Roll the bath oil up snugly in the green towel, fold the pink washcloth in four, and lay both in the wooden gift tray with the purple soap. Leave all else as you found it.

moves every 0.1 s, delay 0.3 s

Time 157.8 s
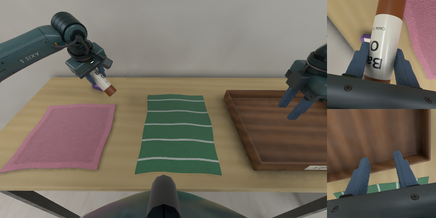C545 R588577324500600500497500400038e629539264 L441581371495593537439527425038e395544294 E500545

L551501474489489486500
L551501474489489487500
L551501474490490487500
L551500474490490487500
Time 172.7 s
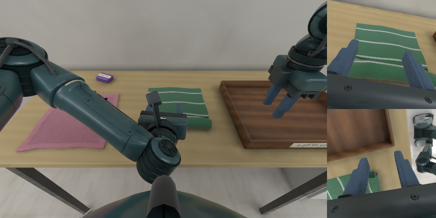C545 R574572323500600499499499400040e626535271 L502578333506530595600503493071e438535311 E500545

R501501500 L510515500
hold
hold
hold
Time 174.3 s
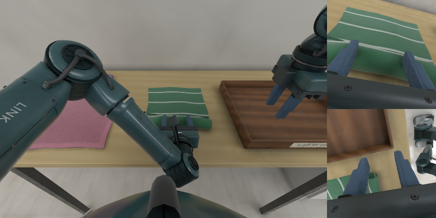C545 R575572322500600500499500400040e626535270 L512598340501524597600499499070e459536310 E500545

L500507528
L500508528e495501501
L499508528e496501501
L499509528e499501500
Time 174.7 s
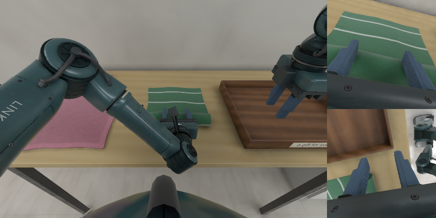C545 R575572322500600500499500400040e626535270 L512598348501524597600500499070e457535310 E500545

Re500501499 L499510527e499504501
L499510527
L499509527
L499509527
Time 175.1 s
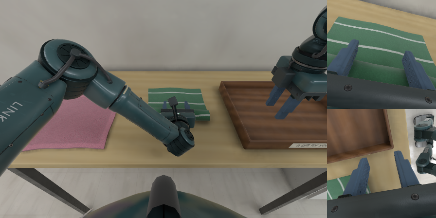C545 R575572322500600500499500400040e626535270 L512600360501524597600500499070e456536310 E500545

L500507524
L499497513
L499485499
L499480483e495482500
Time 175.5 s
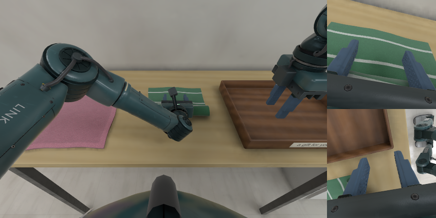C545 R575572322500600500499500400040e626535270 L512601373501525597600500499070e456538310 E500545

L499486470e499482499
L500491463500500500500e500488499
L500493460e501492499
L499493459
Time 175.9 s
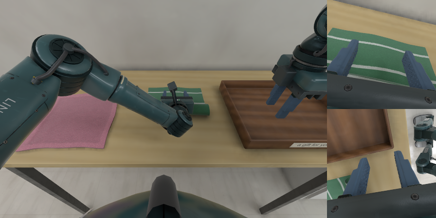C545 R575572321500600500499500400040e626535270 L512596370501526597600500499071e454534310 E500545

L499493461
L499496475
hold
hold
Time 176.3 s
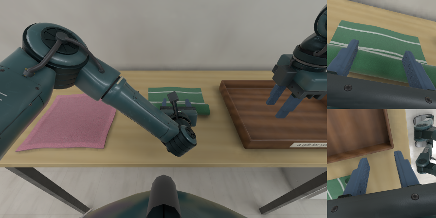C545 R575571321500600500499500400040e626535270 L512592353502526597600500498071e454530310 E500545

hold
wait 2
L501501500
hold
L500501500
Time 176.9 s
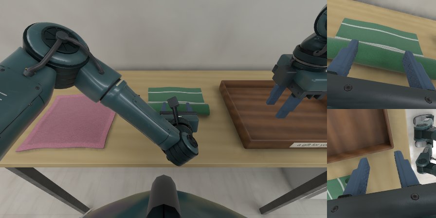C545 R575571321500600500499500400040e626535270 L512592349501526597600500499071e455529310 E500545

hold
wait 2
L500505516
L501511529
L500517522e501511501
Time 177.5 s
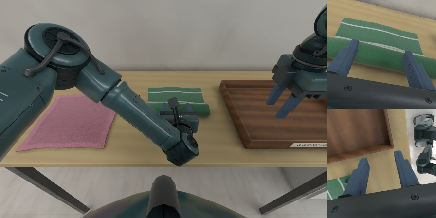C545 R575572321500600500499500400040e626535270 L512592349501526597600500499071e455530310 E500545

L500518507e505510500
L501511509
L500506520
L500507527
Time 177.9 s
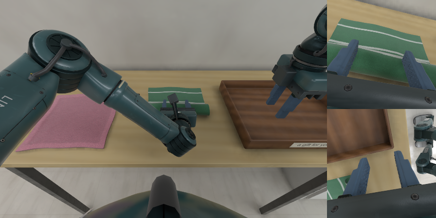C545 R575572321500600500499500400040e626535270 L512596357501526597600500499071e455533310 E500545

L500509528
L500510527
L499510527e502506500
L499511527
